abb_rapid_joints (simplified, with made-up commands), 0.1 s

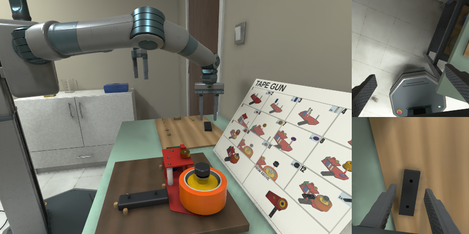R joints 98 53 -118 70 -77 72 147, 674 -522 66, 0 0 -100, -72 69 0, 52. L joints 97 14 -85 93 -83 96 -101, 590 -12 240, 0 0 -100, 0 -100 0, 128. Torso joints 688. Base. Camera 57 -1098 334, 57 77 -30, 80 -60 -3
T_ROB_R: MoveAbsJ [98.4,53.1,-118.4,69.9,-77.4,71.6,147.3], v10, fine, tool0;
T_ROB_R: g_MoveTo 52.3;
T_ROB_L: MoveAbsJ [97.4,14.0,-85.1,92.5,-82.7,96.3,-100.8], v10, fine, tool0;
T_ROB_L: g_MoveTo 128.0;
Set_torso [688.0];
Set_base [0.0,0.0,0.0];

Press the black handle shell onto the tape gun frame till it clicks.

T_ROB_R: MoveAbsJ [96.7,51.2,-118.0,68.4,-77.5,70.0,147.5], v150, fine, tool0;
T_ROB_L: MoveAbsJ [97.4,14.0,-85.1,92.6,-82.7,96.3,-100.7], v10, fine, tool0;
Set_base [0.1,0.0,0.0];
